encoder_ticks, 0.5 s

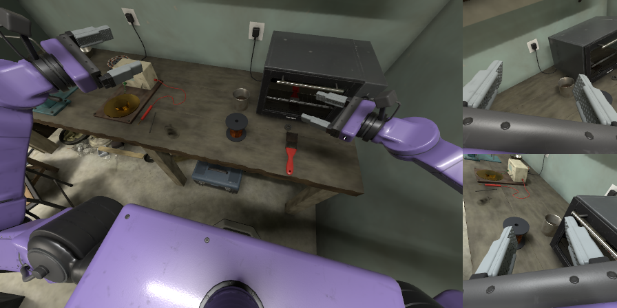R joints 118 80 64 128 141 19 -84, 497 -127 1028, 49 85 -20, 82 -37 44, 64. L joints 141 122 75 134 94 51 -51, 438 370 1144, 89 -45 -7, -43 -79 -43, 94. Torso joints 638. Camera 115 16 1338, 49 12 -86, 25 -97 0
3393,2957,2773,3504,3658,2263,1089,64,3648,3434,2904,3569,3119,2627,1470,94,638

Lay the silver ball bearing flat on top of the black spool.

3361,2830,2795,3346,3578,2446,849,64,3648,3435,2904,3569,3119,2628,1469,94,638
